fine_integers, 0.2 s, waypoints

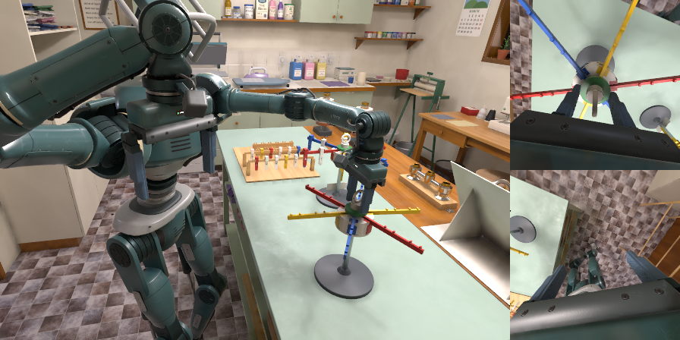R 331 -344 1290, -1 0 -100, -35 -94 0, 110. L 587 46 1094, 0 0 -100, -64 77 0, 52. Base. Camera 602 -693 1511, -34 83 -44, 92 39 3
33079,-34433,129046,-30903,5602,104,11000,58735,4598,109355,10607,-29555,28,5193,0,0,0

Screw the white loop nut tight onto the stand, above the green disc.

33080,-34431,129047,-30903,5602,104,11000,58746,4620,109351,17636,-25986,34,5192,-2,3,0
